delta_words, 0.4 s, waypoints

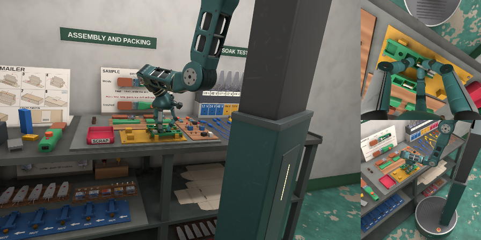R -55 296 902, 3 100 1, -94 3 -33, 16, tips 0 -25 152, 10 6 153, -10 6 153. Base. Camera 357, 2 27 96, 100 -8 0

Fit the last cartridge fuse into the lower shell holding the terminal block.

R right 0 open 7t500501500i506503500m495503500 B500500500
